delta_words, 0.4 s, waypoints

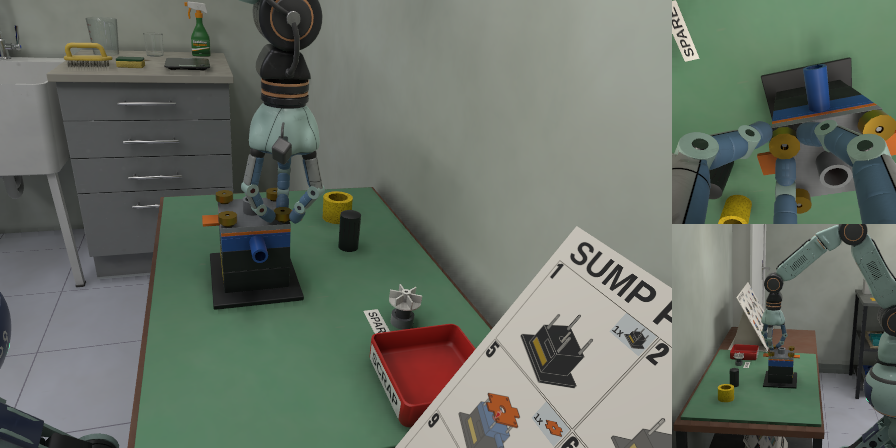R -58 289 619, -1 100 0, -90 -1 45, 25, tips 0 -20 147, 17 11 147, -18 12 147. Base. Camera 435, 3 45 90, 100 -6 0

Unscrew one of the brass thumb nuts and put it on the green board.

R up 3 cw 49 open 4t500498500i502501500m499500500 B500500500
